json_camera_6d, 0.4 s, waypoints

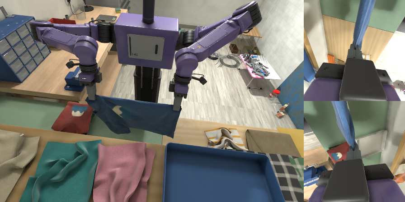R -266 -21 702, -9 85 52, -9 52 -85, 4. L 108 26 692, -9 85 52, 9 -51 85, 4. Base. Camera 1686, 6 -65 -76
{"right": {"position": [-0.266, -0.021, 0.702], "rotation": [0.992, 0.122, -0.026, -0.085, 0.517, -0.852], "gripper": 0.004}, "left": {"position": [0.108, 0.026, 0.692], "rotation": [-0.992, -0.123, 0.027, 0.087, -0.515, 0.853], "gripper": 0.004}, "base": [0.000, 0.000, 0.000]}

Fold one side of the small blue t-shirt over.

{"right": {"position": [-0.273, -0.021, 0.702], "rotation": [0.992, 0.120, -0.027, -0.086, 0.520, -0.850], "gripper": 0.000}, "left": {"position": [0.115, 0.028, 0.692], "rotation": [-0.993, -0.120, 0.021, 0.081, -0.520, 0.851], "gripper": 0.000}, "base": [0.000, 0.000, 0.000]}
